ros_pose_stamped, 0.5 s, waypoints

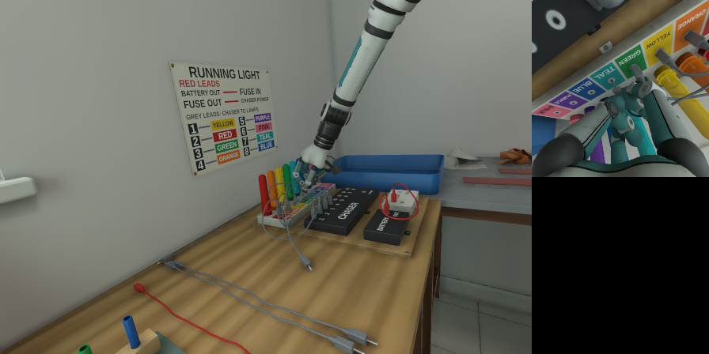R 699 -221 66, 45 8 -89, 89 7 46, 23, tips 0 30 93, 11 -2 143, 10 -6 121, 6 -15 111, -11 -1 142. Base. Camera 308 489 319, 59 -77 -24, -80 -58 -13
pose: {position: {x: 0.6991, y: -0.2213, z: 0.0664}, orientation: {x: 0.655, y: 0.718, z: 0.187, w: 0.143}}
gripper: {position: 0.0232}
thumb: {thumb_x: 0.0000, thumb_y: 0.0304, thumb_z: 0.0932}
index: {index_x: 0.0113, index_y: -0.0016, index_z: 0.1426}
middle: {middle_x: 0.0100, middle_y: -0.0062, middle_z: 0.1215}
ring: {ring_x: 0.0064, ring_y: -0.0152, ring_z: 0.1111}
little: {little_x: -0.0109, little_y: -0.0012, little_z: 0.1422}
base: {forward: 0.0000, left: 0.0000, turn_left: 0.000}

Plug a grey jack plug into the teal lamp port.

pose: {position: {x: 0.6895, y: -0.2219, z: 0.0622}, orientation: {x: 0.647, y: 0.711, z: 0.217, w: 0.169}}
gripper: {position: 0.0239}
thumb: {thumb_x: 0.0000, thumb_y: 0.0276, thumb_z: 0.1000}
index: {index_x: -0.0013, index_y: -0.0004, index_z: 0.1345}
middle: {middle_x: 0.0062, middle_y: -0.0091, middle_z: 0.1165}
ring: {ring_x: 0.0129, ring_y: -0.0179, ring_z: 0.0996}
little: {little_x: 0.0014, little_y: 0.0000, little_z: 0.1340}
base: {forward: 0.0000, left: -0.0001, turn_left: 0.000}
